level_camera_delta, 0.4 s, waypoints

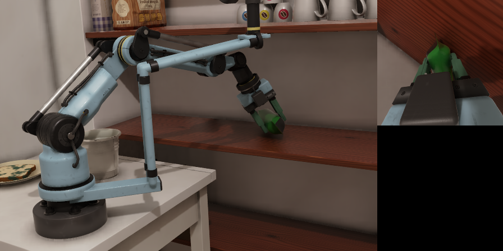R 226 335 1344, 49 87 9, -86 50 -8, 53. Camera 380, -1 24 97, 100 6 0

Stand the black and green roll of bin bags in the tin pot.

R486495490500500496490
